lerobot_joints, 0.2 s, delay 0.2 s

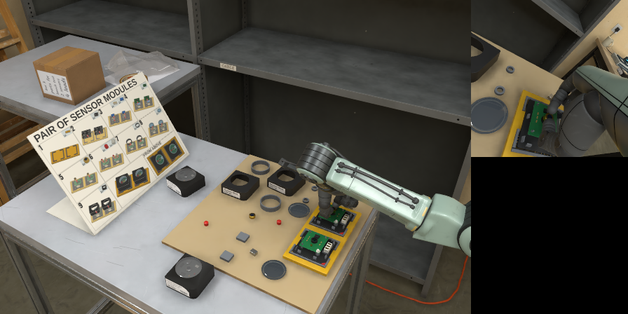R joints 8 11 93 -38 -112 96, 495 -184 45, 0 -1 -100, -44 -90 0, 3, tips 22 40 128, 25 69 131, 8 54 76, -13 52 68. Torso joints 832. Base. Camera 416 696 829, 30 -76 -58, -94 -34 -3
{"j1.pos": 8.1, "j2.pos": 11.3, "j3.pos": 93.2, "j4.pos": -38.4, "j5.pos": -112.3, "j6.pos": 95.8, "grip.pos": 3, "thumb_x.pos": 21.9, "thumb_y.pos": 39.7, "thumb_z.pos": 128.2, "index_x.pos": 24.7, "index_y.pos": 69.4, "index_z.pos": 130.9, "middle_x.pos": 8.1, "middle_y.pos": 54.3, "middle_z.pos": 75.8, "ring_x.pos": -13.5, "ring_y.pos": 51.6, "ring_z.pos": 67.8, "t1.pos": 832.0, "forward.pos": 0.0, "left.pos": 0.0, "turn_left.pos": 0.0}

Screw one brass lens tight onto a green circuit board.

{"j1.pos": 9.3, "j2.pos": 3.2, "j3.pos": 103.3, "j4.pos": -36.4, "j5.pos": -97.0, "j6.pos": 71.7, "grip.pos": 7, "thumb_x.pos": 22.0, "thumb_y.pos": 34.9, "thumb_z.pos": 128.7, "index_x.pos": 24.2, "index_y.pos": 74.0, "index_z.pos": 130.8, "middle_x.pos": 8.1, "middle_y.pos": 54.4, "middle_z.pos": 75.8, "ring_x.pos": -13.4, "ring_y.pos": 51.0, "ring_z.pos": 67.7, "t1.pos": 832.0, "forward.pos": 0.0, "left.pos": 0.0, "turn_left.pos": 0.0}
